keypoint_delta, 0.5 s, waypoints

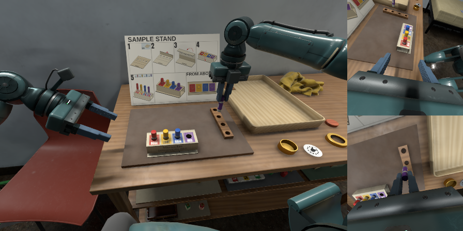R 174 288 442, 0 100 0, 100 0 10, 15. L -178 283 293, 80 60 8, 11 -2 -99, 75. Base. Head -18 40. Camera 409, 0 64 77, 100 0 0

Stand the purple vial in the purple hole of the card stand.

R382492388506499499496499498 L500500500 B500500500 E501500
